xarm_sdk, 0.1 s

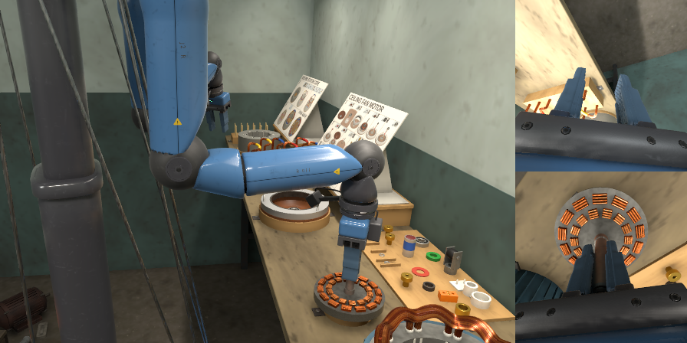R 369 -292 85, 0 0 -100, 70 71 0, 16. L 344 460 214, 19 18 -97, -67 74 1, 40. Base. Camera -80 -847 515, 38 87 -32, 92 -40 2
right.set_servo_cartesian([368.8, -291.5, 84.6, -179.9, 0.2, 135.4])
right.set_gripper_position(149)
left.set_servo_cartesian([344.3, 460.0, 214.4, 179.6, 15.0, -137.7])
left.set_gripper_position(360)
base.move(0.0, 0.0, 0.0)

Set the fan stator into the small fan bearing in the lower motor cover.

right.set_servo_cartesian([369.0, -291.5, 89.7, -179.9, 0.2, 135.4])
right.set_gripper_position(8)
left.set_servo_cartesian([344.3, 460.1, 214.3, 179.6, 15.0, -137.7])
base.move(0.1, -0.2, 0.0)
